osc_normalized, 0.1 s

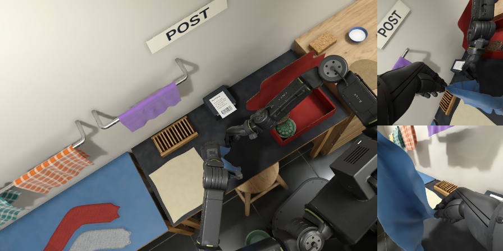R 495 136 156, -21 67 -71, 96 29 -2, 0, tips 12 37 105, 20 42 106, 6 41 107, -11 38 102, -23 40 92. L 468 219 342, 21 1 -98, -75 64 -16, 0, tips 11 -39 105, 19 -43 106, 2 -42 106, -11 -38 102, -24 -40 92. Base. Camera 138 340 1502, 38 -10 -92, -67 -72 -19

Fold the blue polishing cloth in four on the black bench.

[-0.010, -0.074, 0.039, -0.069, -0.023, -0.012, 1.00, 0.000, 0.000, 0.000, 0.000, 0.000, 0.000, 0.000, 0.000, 0.000, 0.000, 0.000, 0.000, 0.000, 0.000, 0.000, 0.012, 0.007, -0.010, -0.061, 0.013, 0.009, 1.00, 0.000, 0.000, 0.000, 0.000, 0.000, 0.000, 0.000, 0.000, 0.000, 0.000, 0.000, 0.000, 0.000, 0.000, 0.000, 0.000, 0.000, 0.000]
